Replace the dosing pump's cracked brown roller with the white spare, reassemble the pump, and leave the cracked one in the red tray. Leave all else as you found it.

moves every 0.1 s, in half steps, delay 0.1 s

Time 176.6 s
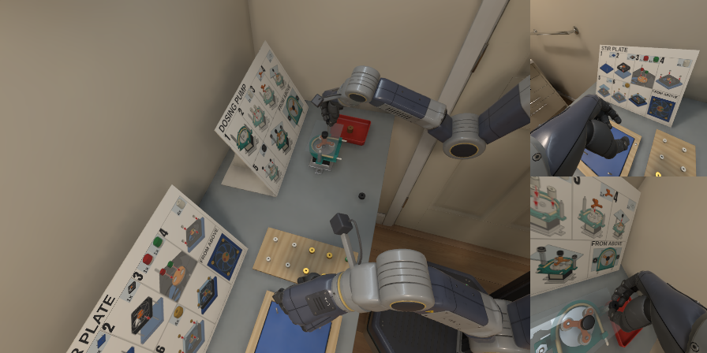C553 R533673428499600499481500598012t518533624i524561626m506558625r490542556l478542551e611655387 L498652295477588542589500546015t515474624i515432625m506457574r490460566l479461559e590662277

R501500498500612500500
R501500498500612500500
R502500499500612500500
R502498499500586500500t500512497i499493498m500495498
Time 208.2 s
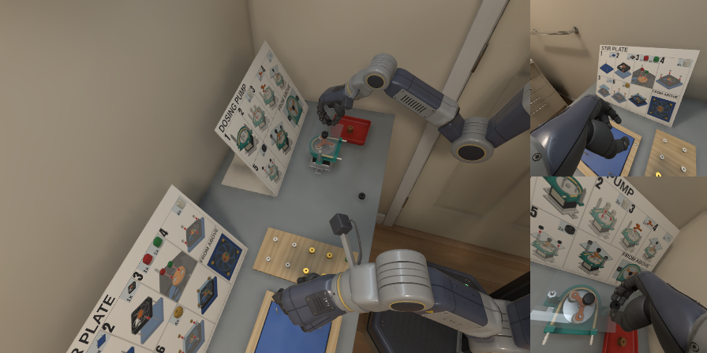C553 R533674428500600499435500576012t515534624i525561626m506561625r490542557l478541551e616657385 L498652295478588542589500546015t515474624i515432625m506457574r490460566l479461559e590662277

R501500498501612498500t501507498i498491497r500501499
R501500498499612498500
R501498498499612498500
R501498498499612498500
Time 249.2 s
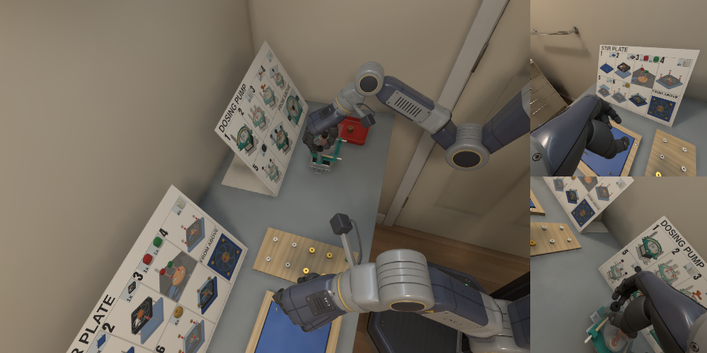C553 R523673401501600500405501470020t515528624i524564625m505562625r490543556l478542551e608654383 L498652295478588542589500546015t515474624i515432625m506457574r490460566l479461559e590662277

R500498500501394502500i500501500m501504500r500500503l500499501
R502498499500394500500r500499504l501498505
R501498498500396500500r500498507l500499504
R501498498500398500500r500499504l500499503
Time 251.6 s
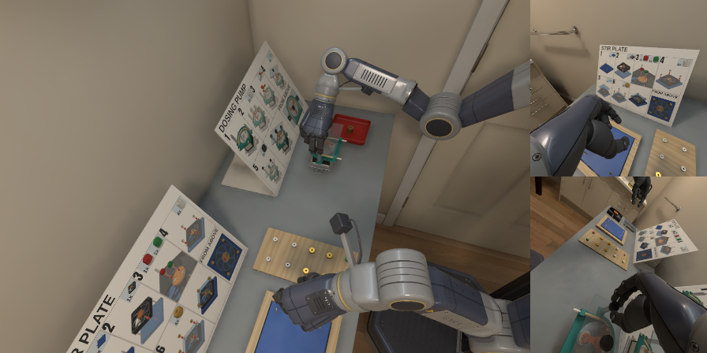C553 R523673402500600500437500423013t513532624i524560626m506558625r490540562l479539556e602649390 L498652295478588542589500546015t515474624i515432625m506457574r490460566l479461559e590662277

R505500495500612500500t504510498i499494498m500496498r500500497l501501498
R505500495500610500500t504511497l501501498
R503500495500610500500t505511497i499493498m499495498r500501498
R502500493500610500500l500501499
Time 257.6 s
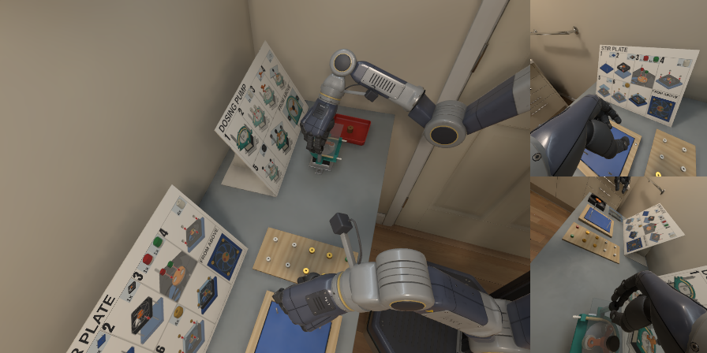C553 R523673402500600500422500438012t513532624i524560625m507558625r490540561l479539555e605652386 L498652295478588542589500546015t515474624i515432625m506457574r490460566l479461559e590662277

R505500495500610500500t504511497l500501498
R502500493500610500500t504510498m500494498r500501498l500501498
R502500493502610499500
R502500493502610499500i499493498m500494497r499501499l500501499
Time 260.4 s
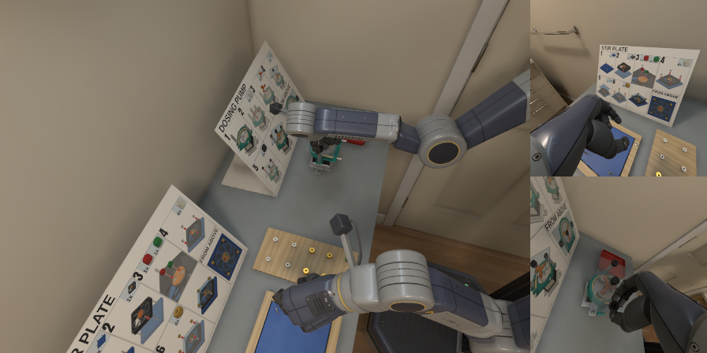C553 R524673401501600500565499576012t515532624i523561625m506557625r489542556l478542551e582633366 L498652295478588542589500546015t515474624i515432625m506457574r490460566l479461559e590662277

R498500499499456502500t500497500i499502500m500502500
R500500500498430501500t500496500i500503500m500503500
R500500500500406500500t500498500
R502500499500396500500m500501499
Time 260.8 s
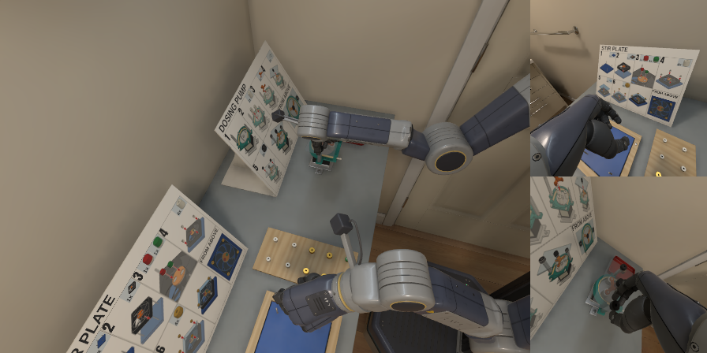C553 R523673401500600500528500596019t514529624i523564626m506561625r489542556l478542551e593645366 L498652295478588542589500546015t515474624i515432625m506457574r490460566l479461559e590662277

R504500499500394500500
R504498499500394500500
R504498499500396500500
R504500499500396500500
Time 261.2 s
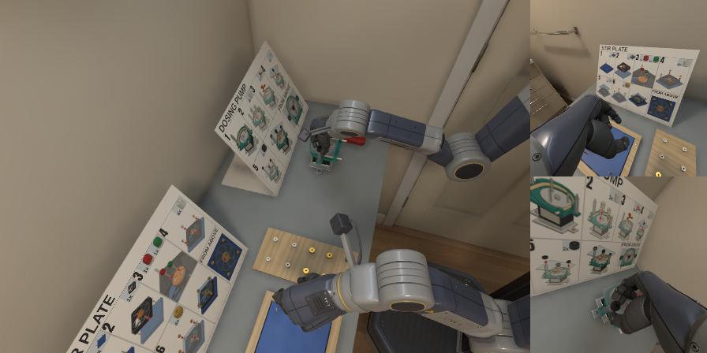C553 R523673401500600499460501592020t514529624i524565626m506562625r489542556l478542551e606654370 L498652295478588542589500546015t515474624i515432625m506457574r490460566l479461559e590662277

R502500499501396502500m500498500
R502500499501396502500
R502500499500394500500
R502500499500394500500m501499499
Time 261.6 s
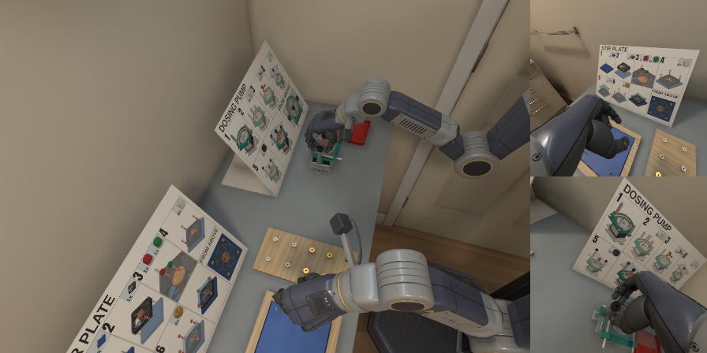C553 R523673401500600500407500537020t514529624i524565626m506562625r489542556l478542551e615658375 L498652295478588542589500546015t515474624i515432625m506457574r490460566l479461559e590662277

R502498499500394500500
R502498499500394500500m500499499
R501498498498394501500
R501498498498396501500
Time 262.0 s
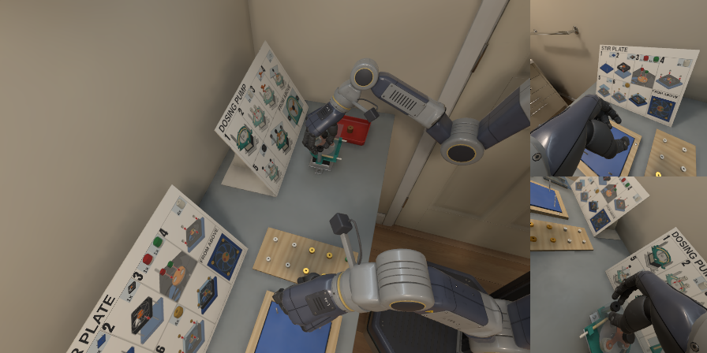C553 R523674402501600501408501460019t514529624i524565626m507561624r489542556l478542551e608654384 L498652295478588542589500546015t515474624i515432625m506457574r490460566l479461559e590662277

R502498499499396502500
R500498500501396502500m500500501
R500498500500396500500m500502501r500500501
R502498499500400500500
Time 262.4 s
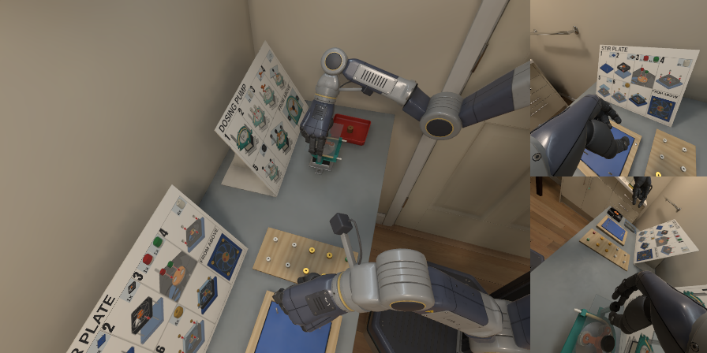C553 R523674401500600501472501404019t514529624i524565626m506561624r489542556l478542551e591636398 L498652295478588542589500546015t515474624i515432625m506457574r490460566l479461559e590662277

R501498498500408500500m500503500r500498503l500499501
R503498497500436500500m500503500r501497504l501498505
Rr500499506l500498504
Rr500500504l501499506
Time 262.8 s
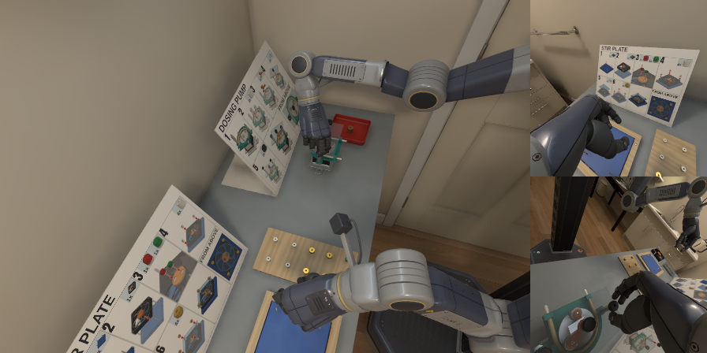C553 R523673401500600500526500404021t514529624i524565626m506564625r490540559l478541553e582622400 L498652295478588542589500547015t515474624i515432625m506457574r490460566l479461559e590662277

R504500501500500500500r500500502
Rr500500502l501499504
Rr500500502l500500502
Rr500500502l500500501
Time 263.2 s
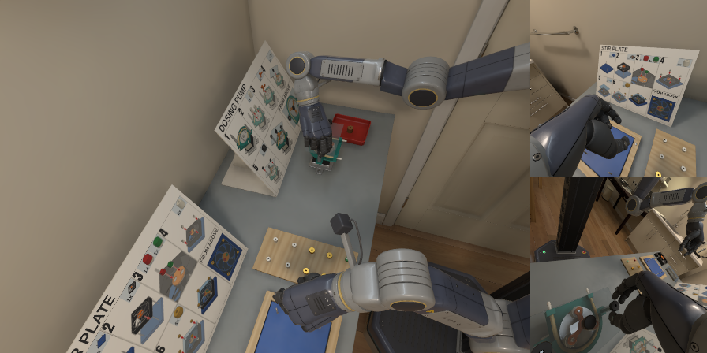C553 R523673402500600500529500404021t514529624i524565626m506565625r490540563l479539559e582621400 L499652295478588542589500546015t515474624i515432625m506457574r490460566l479461559e590662277

R503498497r500500502
Rt501505500i500493499m500496500
hold
R502500499500502500500m500496500
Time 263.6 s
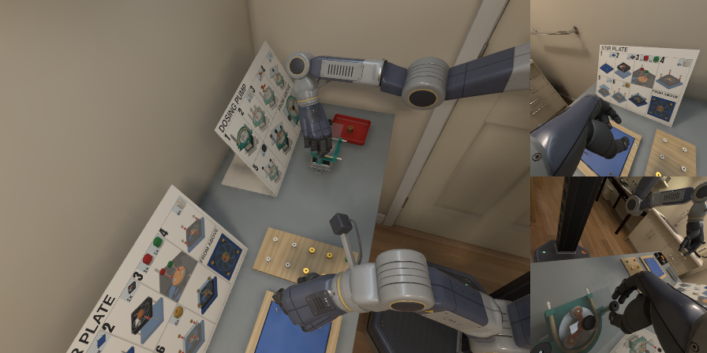C553 R523673401500600500528500404019t515530624i524563626m506564625r490540566l479539560e582622400 L498652295478588542589500546015t515474624i515432625m506457574r490460566l479461559e590662277

R502500499500506500500t500499500i500501500m500496501
R504498499501512502500m500496501
R504498499501520502500m500495500
R504500499500530500500t500502499i499498499m500499499
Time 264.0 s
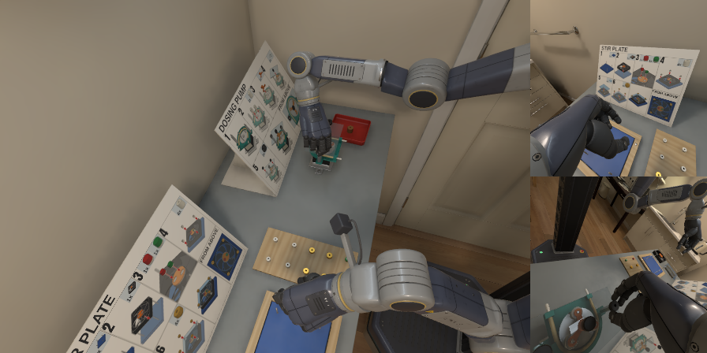C553 R523673401500600500524500403015t515530625i524562626m506559626r490540566l479539560e583623400 L498652295478588542589500546015t515474624i515432625m506457574r490460566l479461559e590662277

R504500499500546500500t501507498i499496499m500498498r500500499l500500499
R504500501500564500500r500500497l500500497
R504498499500586500500t502507499m500497499
R504498499500602500500t502508499i500497499r500500497l501500497
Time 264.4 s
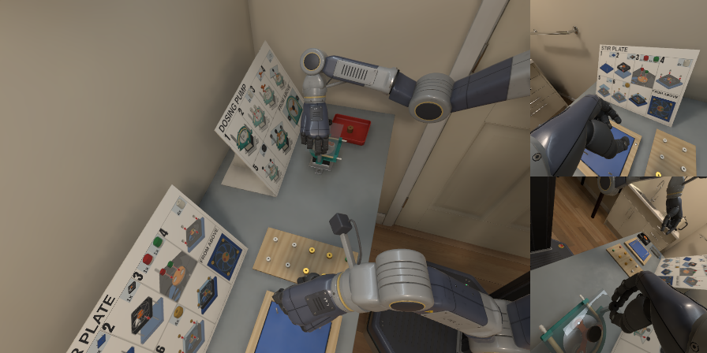C553 R523673402500600501490501400013t514531624i523560625m506558625r490540565l478539558e590634399 L498652295478588542589500546015t515474624i515432625m506457574r490460566l479461559e590662277

R506500498498610501500t503509498i500496499m500496499r500500497l501501498
R505500497500612500500t503510498m500495498l501501498
R505500497500612500500t504510497i499495498r500500497l500501498
R505500495500610500500t504511497m499494497l500500498
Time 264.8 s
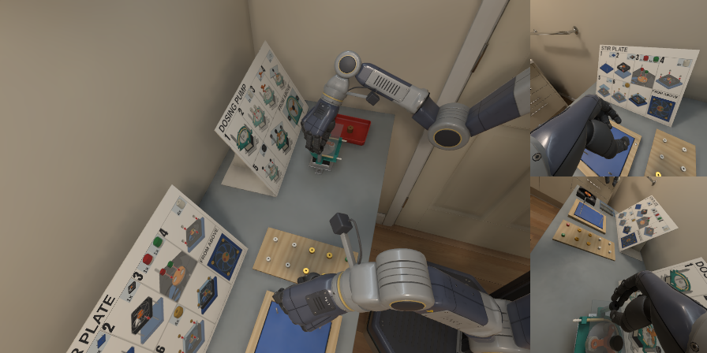C553 R523673402500600500416500446012t513532624i524560625m507558626r490540561l479540555e608653386 L498652295478588542589500546015t515474624i515432625m506457574r490460566l479461559e590662277

R504500493500610500500r500501497l500500498
R502500493500610500500t504510497i499494498l500501498
R502500493502610499500r500501498
R502500491502610499500
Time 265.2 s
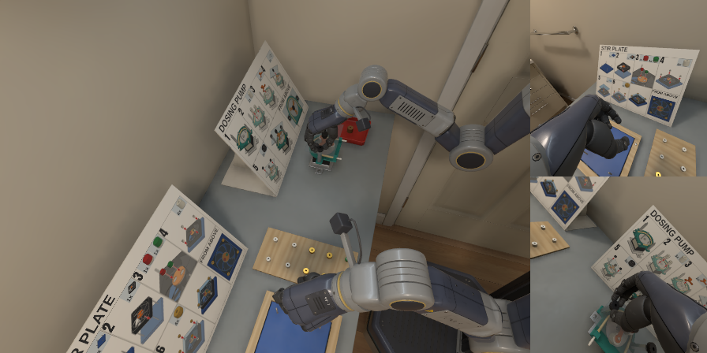C553 R524673402500600499403500526011t514533624i524561625m506558625r490541558l479541552e615658376 L498652295478588542589500546015t515474624i515432625m506457574r490460566l479461559e590662277

R500500492502610499500
R498500494500610500500i498493498r499501499l500500499e446478467
R498498494499610498500
R498498494501612498500
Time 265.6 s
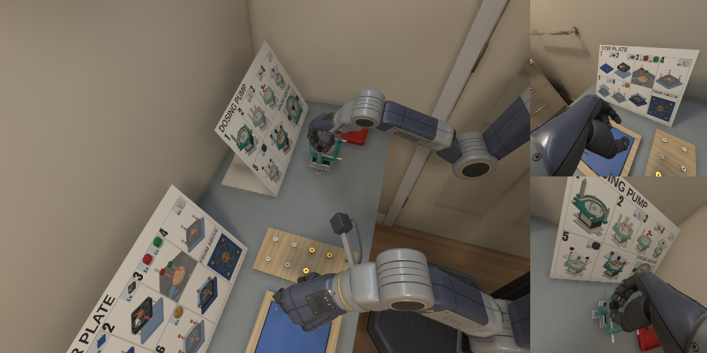C553 R524674402499600499454500589011t514533624i524561625m506557625r490542557l478541551e606654370 L499652295478588542589500546015t515474624i515432625m506457574r490460566l479461559e590662277

R497498495501612498500m500495498r500502499
R497498495501610498500
R497498497501610498500
R497498497502598499500
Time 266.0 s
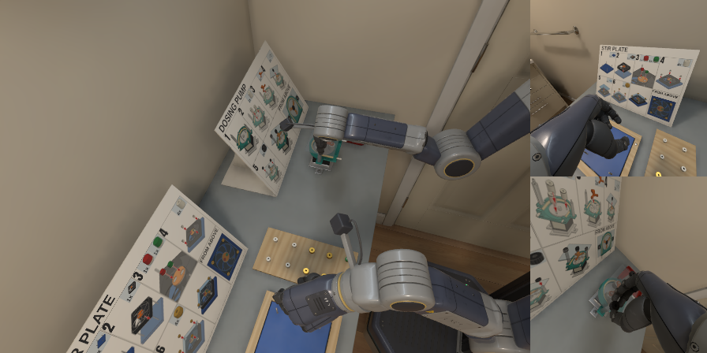C553 R524674401500600500535500594012t514532624i523561625m506557625r490543556l478541551e588640365 L499652295478588542589500546015t515474624i515432625m506457574r490460566l479461559e590662277

R499496496500556500500
hold
hold
hold
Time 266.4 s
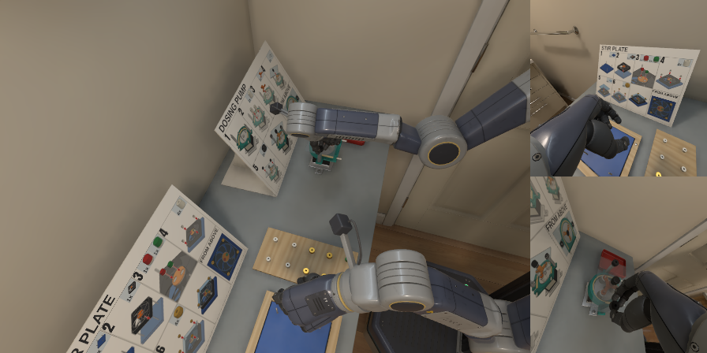C553 R524674401499600500565500576012t514533624i523561625m506558625r490543556l478541551e582634366 L498652295478588542589500546015t515474624i515432625m506457574r490460566l479461559e590662277

R498498499499494498500t502507499i500495499m500497499
R498498499499488498500t500502500i500499500m500499500
R498498499500474500500t500499500i500501500m500501500
R499498498500456500500t500498500i499502500m500502500
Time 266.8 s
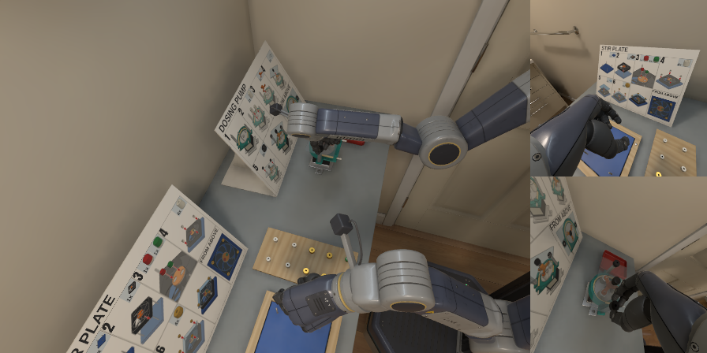C553 R523674401500600500558500581014t514532624i524562626m506558626r490543556l478541551e584636366 L498652295478588542589500546015t515474624i515432625m506457574r490460566l479461559e590662277

R499498498500428500500t500497500i500503500m500503500
R499500498500406500500
R502500499500396500500m500502500
R502498499500394500500i500500499m500501499
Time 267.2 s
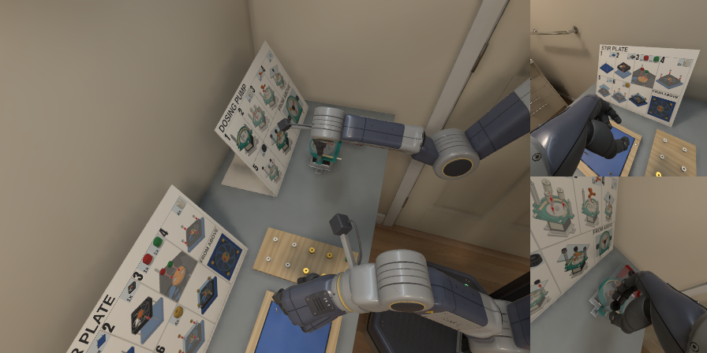C553 R523674401500600500509500600019t514529624i523565626m506562626r490543556l478541551e594646366 L498652295478588542589500546015t515474624i515432625m506457574r490460566l479461559e590662277

R502498499500394500500
R504498499500396500500m500500499
R504498499500396500500m500499500
R502498501500396500500
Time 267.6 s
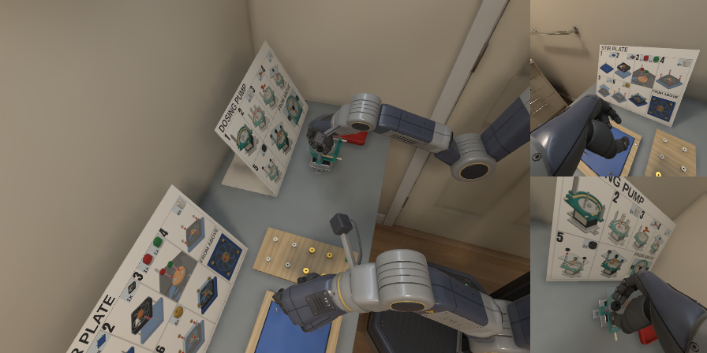C553 R524674401500600500435500576020t514529624i523564625m506563625r490543556l478541551e609656371 L498652295478588542589500546015t515474624i515432625m506457574r490460566l479461559e590662277

R502498501500396500500
R502500499500394500500
R502500499501394502500
R502498499499394502500
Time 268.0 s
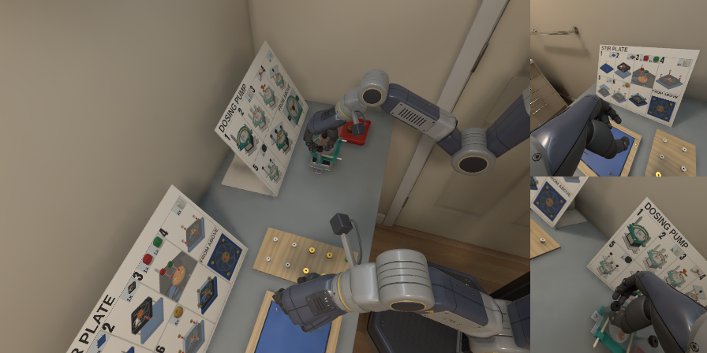C553 R523674401501600500400501509020t514529624i523564625m506562625r490543556l478541551e614658377 L498652295478588542589500546015t515474624i515432625m506457574r490460566l479461559e590662277

R502498499498394501500
R500498500500394500500
R500498500500394500500t501500500i500500501m500503500r500498504l500500502
R501498498500396500500r500499503l500499503
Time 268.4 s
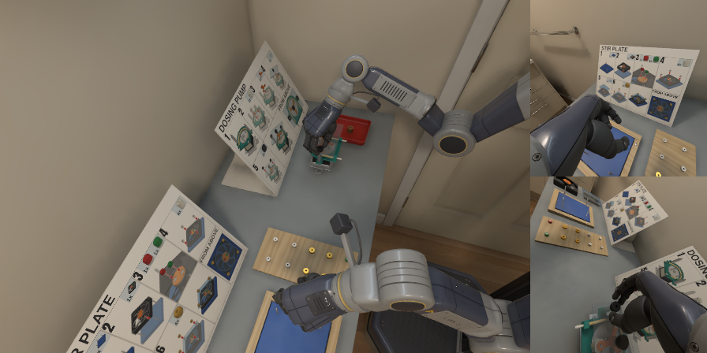C553 R523674402500600501424500435019t514529624i523565625m506562625r490543556l478541551e605651387 L498652295478588542589500546015t515474624i515432625m506457574r490460566l479461559e590662277

R502498499500396500500r500498507l501498506
R502498499500396500500r500500504
R500498500498402501500i500501500r500500503l501499504
R501498498498410501500r500500502
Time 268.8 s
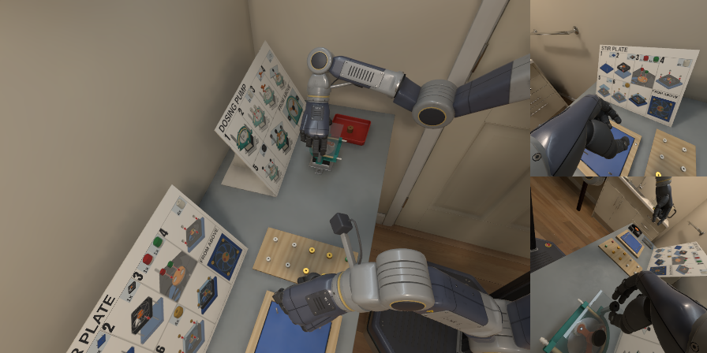C553 R523674402500600500500500400021t515529624i523565626m506565625r490542563l479539557e588631399 L498652295478588542589500546015t515474624i515432625m506457574r490460566l479461559e590662277

R503498497500436500500m501500500r500500502l500500502
R504500499500472500500
Rr500499501
Rr500499501
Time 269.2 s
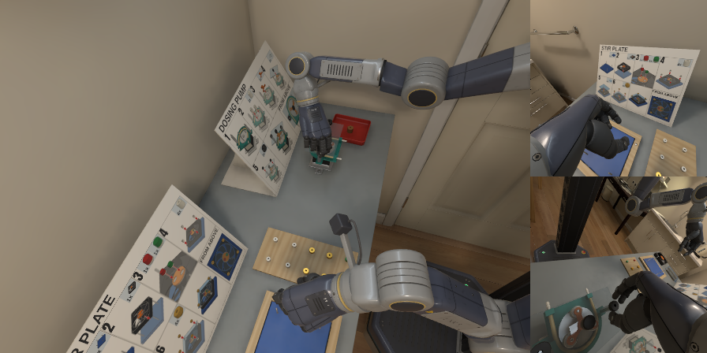C553 R523673401500600500529500404021t515529624i523566626m507565625r490542565l478539559e582621400 L498652295478588542589500546015t515474624i515432625m506457574r490460566l479461559e590662277

R504498499t500501500i500499500m500499500r500499501
Rt500505500i500494500m500495500
hold
R503500497501504502500t500505500i500494500m500495500
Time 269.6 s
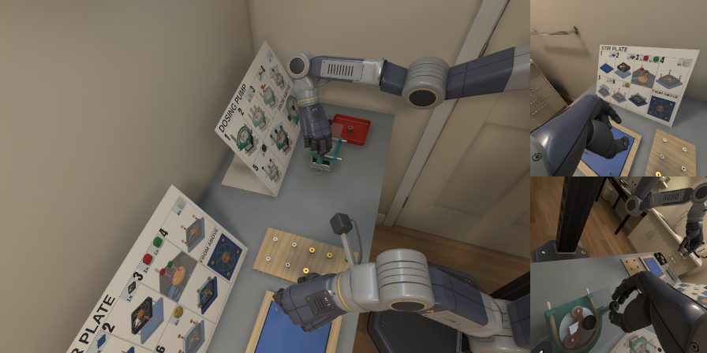C553 R523673402500600500528500404016t515531624i524562626m507562625r490540566l478539559e582621400 L498652295478588542589500546015t515474624i515432625m506457574r490460566l479461559e590662277

R503500497501508502500t500499500i500499500m500495500
R504500499500514500500m500495500
R502500499500522500500t501505499i500496499m500499500
R502500499500536500500t501511497i499494498m499499498r500500499l501500499
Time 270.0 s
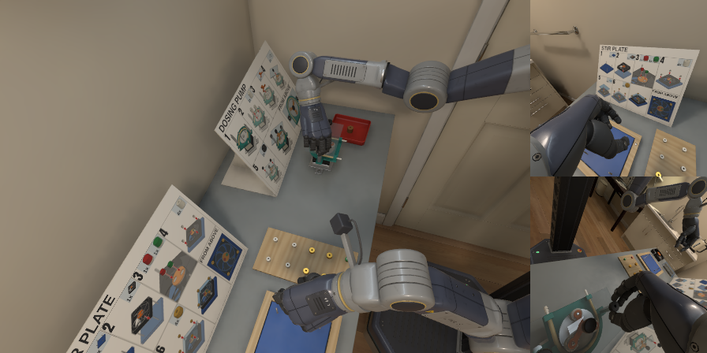C553 R523673401500600500518500402014t514530625i524561626m507558626r490540566l478539559e584626400 L498652295478588542589500546015t515474624i515432625m506457574r490460566l479461559e590662277

R504500501500552500500t502513497i499493498m499498498r500500497l501500497
R504500499500574500500t502511497i499494498
R504498499500594500500r500500497l501500497
R506498498500606500500t504511497i498493498m500497499r500500497l501500498
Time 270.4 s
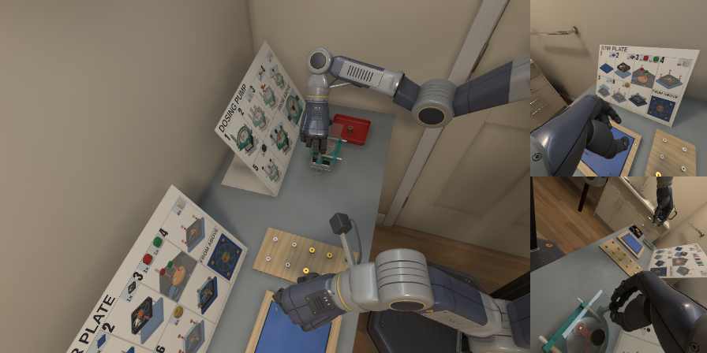C553 R523674402500600500465500406012t513532624i524560626m506558625r490540562l479539556e595640396 L498652295478588542589500546015t515474624i515432625m506457574r490460566l479461559e590662277

R505500497500612500500t505512497l500500498
R503500497500612500500t505513496m500496498r500500497l500500498
R503500495500610500500l500500498
R505500495500610500500i499492497r500501497l500501498
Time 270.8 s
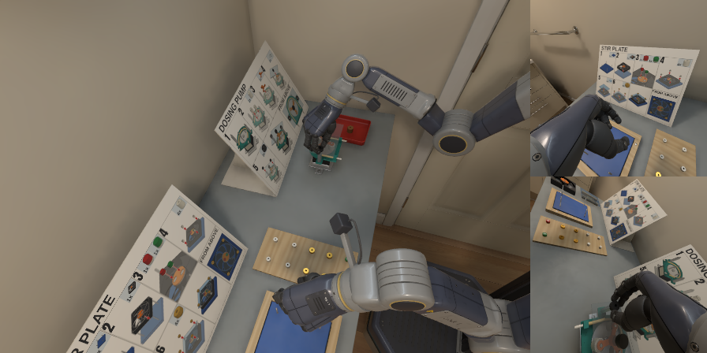C553 R523674402500600500407500463011t513533624i524560626m506558625r490540559l479539553e609654385 L498652295478588542589500546015t515474624i515432625m506457574r490460566l479461559e590662277

R503500495500610500500
R502500493502610499500
R502498493502612499500t506511497i498491497m500495498r500501499l500501499
R500500494502612499500
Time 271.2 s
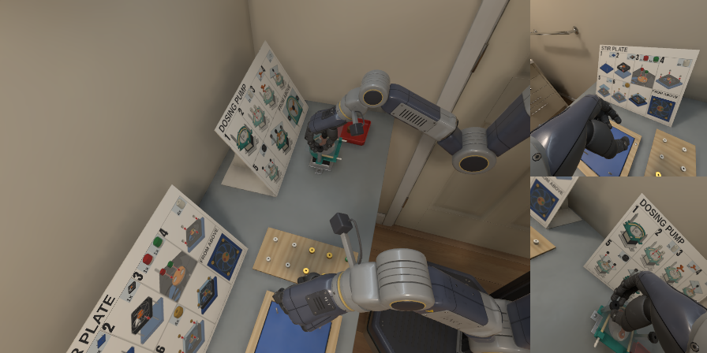C553 R524674402500600500406500534011t513534624i525561626m506559625r490541557l479540552e615658377 L498652295478588542589500546015t515474624i515432625m506457574r490460566l479461559e590662277

R500500494502610499500
R498498494502610499500r499501499l500501499
R498498494500610500500
R497498495499612498500
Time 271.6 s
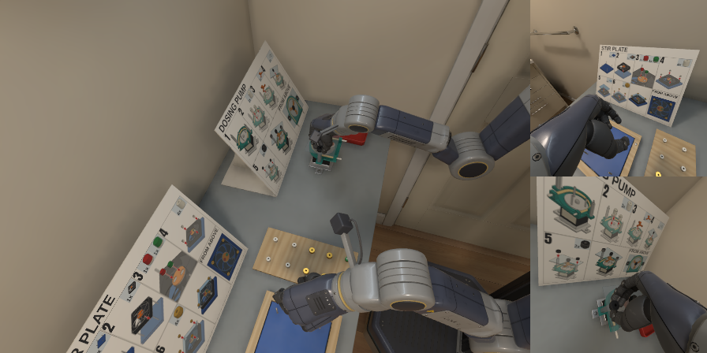C553 R524674402499600499471500596011t514533624i524561626m506558625r490542556l478542551e605653370 L499652295478588542589500546015t515474624i515432625m506457574r490460566l479461559e590662277

R497498497501612498500
R497498497501610498500
R498498499499610498500
R497496497499582498500
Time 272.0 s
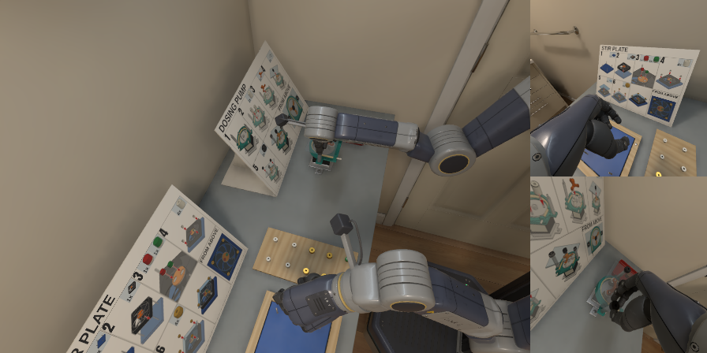C553 R524674401499600500542501591011t514533624i524560626m506558625r490542556l478542551e591643367 L498652295478588542589500547015t515474624i515432625m506457574r490460566l479461559e590662277

R499496498501538498500
hold
hold
R498498499500494500500t503509498i499493498m500498499
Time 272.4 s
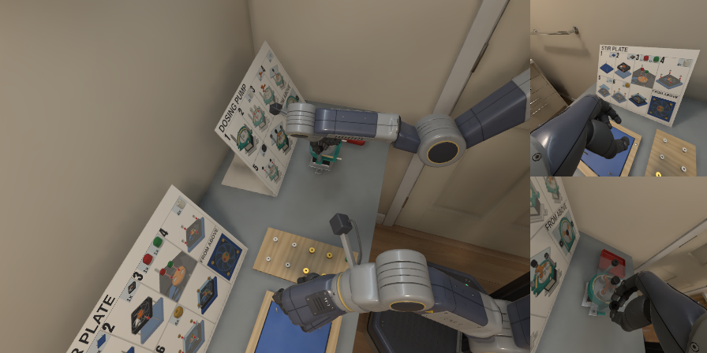C553 R524674401500600500565500576011t514533624i524561626m506558625r490542556l478542551e582633367 L498652295478588542589500546015t515474624i515432625m506457574r490460566l479461559e590662277

R498498501500488500500t501502500i500498500m500499500
R500498500498474501500t500499500i500501500m500501500
R499498498498456501500t500498500i500502500m500502500
R499498498500428500500t500497500i500503500m500504500
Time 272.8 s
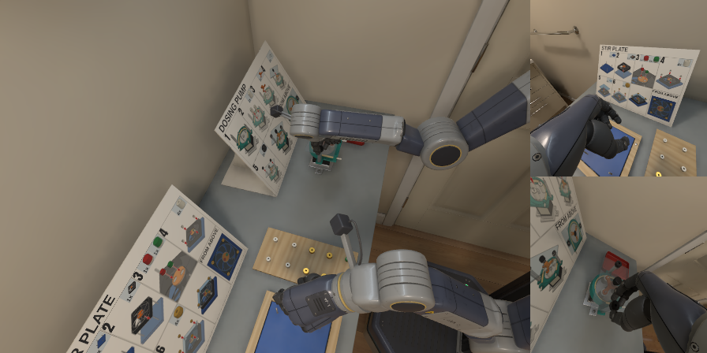C553 R524674401500600500551500586015t514531625i525562626m506559625r490542556l478542551e586638366 L498652295478588542589500546015t515474624i515432625m506457574r490460566l479461559e590662277

R500498500500406500500t500496500i500504500m500504500
R502498499500396500500t500497500
R504498499500394500500
R504500499500394500500
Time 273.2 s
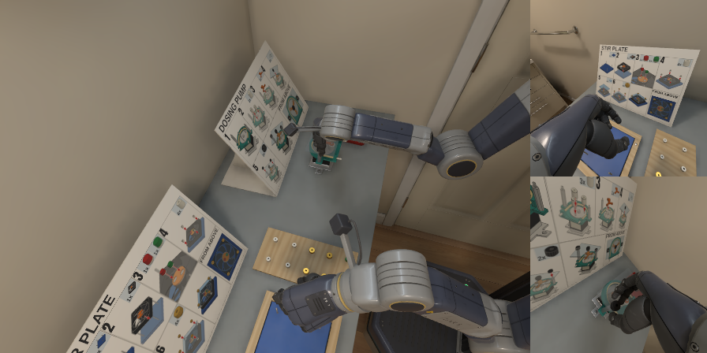C553 R523674401500600499479501598022t514528625i525566626m506563625r490542556l478542551e602652369 L498652295478588542589500546015t515474624i515432625m506457574r490460566l479461559e590662277

R502500499500396500500
R502498501501396502500
R502498501501396502500
R502498501500396500500
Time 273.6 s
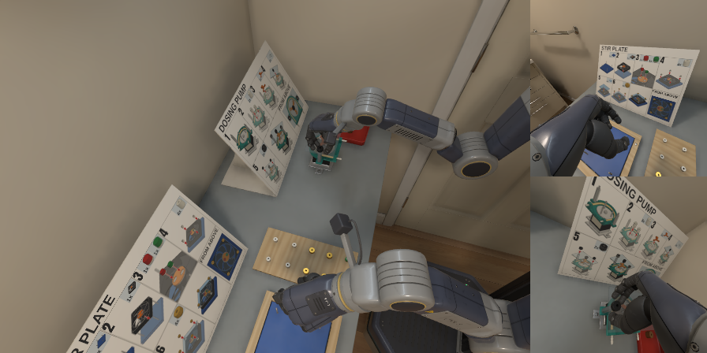C553 R523674401500600500416500554022t514528624i525566626m506564625r490542556l478542551e614658374 L498652295478588542589500546015t515474624i515432625m506457574r490460566l479461559e590662277

R502498501500396500500r500500501l500500501
R502500501500394500500m500501500r500499502
R502500501500394500500t501500500i499499499r500500504l501498503
R500498500498394501500r500499503l501498505e452468544
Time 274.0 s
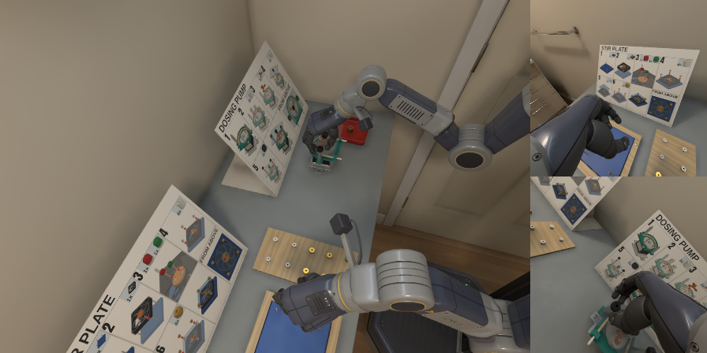C553 R523674402500600501402500479022t514528624i524566626m506564625r490542558l478541552e611656382 L498652295478588542589500546015t515474624i515432625m506457574r490460566l479461559e589662277

R500498500498394501500m500501500r500499506l500499503
R500498500500394500500l500500502
R502498499500396500500r500499505l500500502
R502498499500396500500r500500502
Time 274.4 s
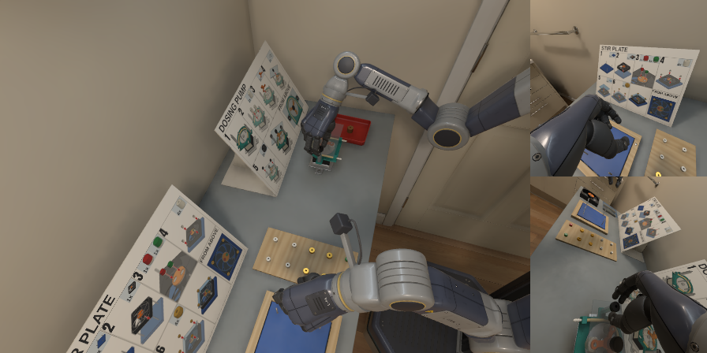C553 R523674402500600501438501422023t515528624i524565625m506565625r490540564l478540556e602648390 L498652295478588542589500546015t515474624i515432625m506457574r490460566l479461559e590662277

R502498499500396500500r500500502
R502498499500402500500l501500502
R501498498500410500500
R503498497498436501500
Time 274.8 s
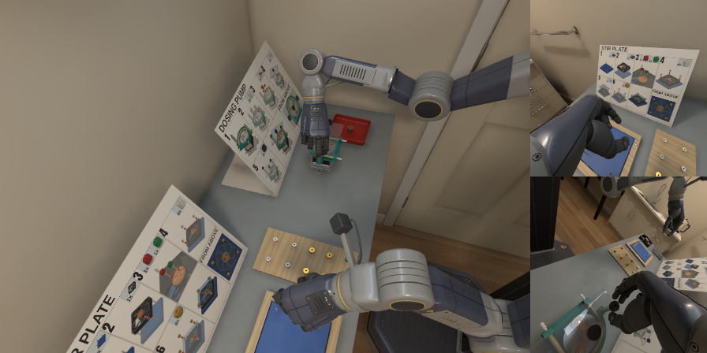C553 R523674402500600500516500401023t515528624i524565625m506565625r490540566l479540559e584626400 L498652295478588542589500546015t515474624i515432625m506457574r490460566l479461559e590662277

R504498499498472501500l500499501
hold
hold
R504500499t500501500
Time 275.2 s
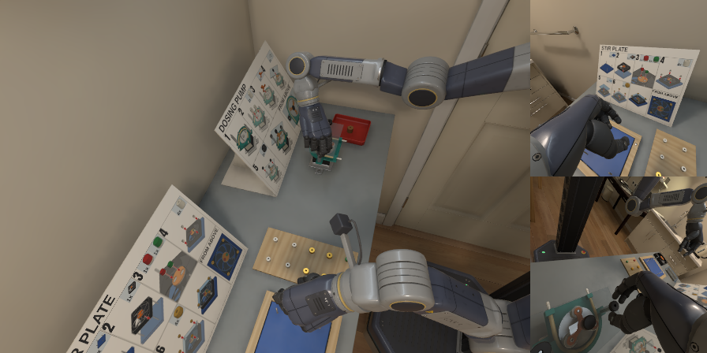C553 R523673402500600499529499404023t515528624i524565625m506565625r490540566l478539560e582621400 L498652295478588542589500546015t515474624i515432625m506457574r490460566l479461559e590662277

Rt500506500i500496500m500496500
R501500498502502499500
R503498497502506499500t500505500i500496500m500496500
R504498499500510500500t500500499i500495500m500496500
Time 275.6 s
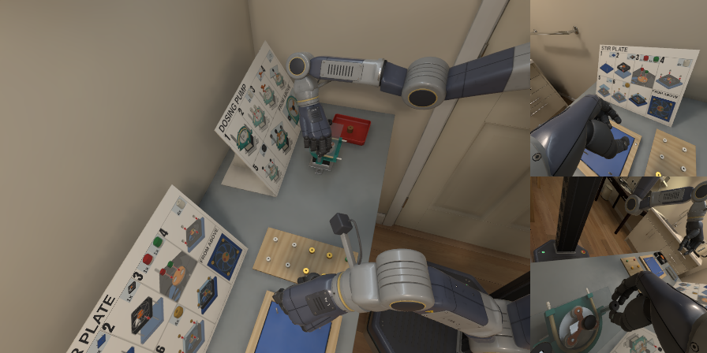C553 R523674402500600500527500404016t515531625i524562625m506562625r490540566l478539560e582621400 L498652295478588542589500546015t515474624i515432625m506457574r490460566l479461559e590662277

R504498499498516501500t500500499i500501500m500496500
R504500499501526502500m500496500
R504500499501544502500m500495500
R504498499500560500500t501504499i500497499m500499499
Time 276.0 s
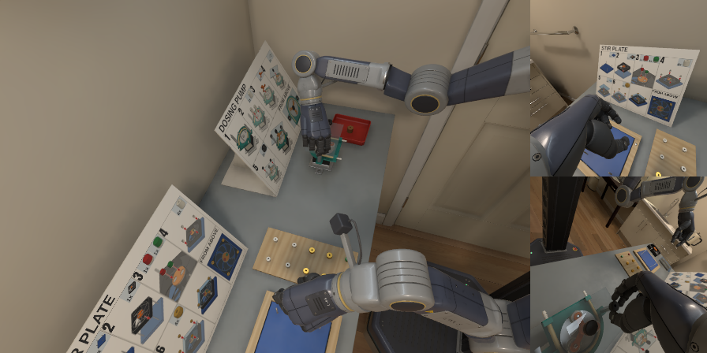C553 R523674401500600500511500401015t514530624i524563625m506558625r490540566l478539560e585626400 L498652295478588542589500546015t515474624i515432625m506457574r490460566l479461559e590662277

R504498499500582500500t502509498i499494499m500498498r500500498l501500498
R504500501500600500500t503514496i499492498m500496497r500500497
R506500498500610500500t503516495i499493498r500500497l501501497
R505500497500612500500m500495498r500500497
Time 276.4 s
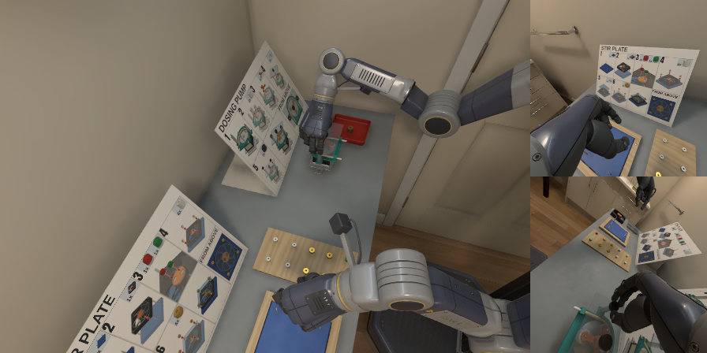C553 R523674402500600500449500414012t513532624i524560625m506557625r490540564l479539558e596642395 L498652295478588542589500546015t515474624i515432625m506457574r490460566l479461559e590662277

R505500497500610500500t505514496r500500497l501500498
R505498495500610500500i498492498m500494497r500500497l500500498
R504500493500610500500r500500497l500500498
R504500493500610500500
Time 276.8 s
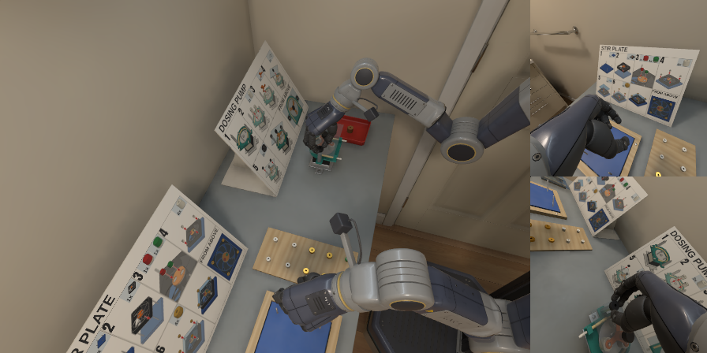C553 R523674402500600500402500481011t513533624i524560625m506558625r490540561l479540555e610655383 L498652295478588542589500546015t515474624i515432625m506457574r490460566l479461559e590662277

R504500493500610500500r500501497l500501498
R502500491502610499500
R500500492501612498500
R500500492499612498500i499490496r500501498l500501498
